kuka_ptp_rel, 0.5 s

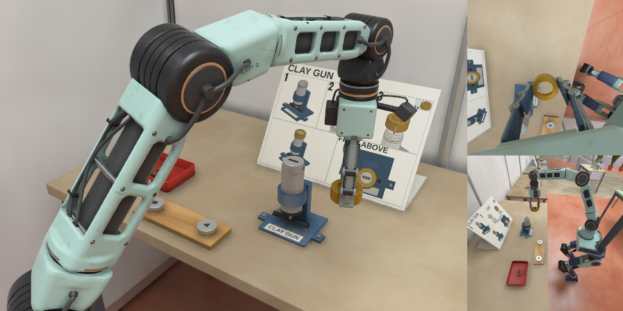R joints 21 29 22 72 -11 81 -126, 571 -64 196, -1 0 -100, -81 -59 1, 58. Torso joints 222. Base. Camera -74 -488 672, 58 66 -48, 75 -66 -2

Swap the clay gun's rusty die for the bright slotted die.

PTP_REL {A1 -8.33, A2 5.08, A3 10.57, A4 -11.95, A5 -6.80, A6 9.40, A7 -34.37}
GRIP(48.7)
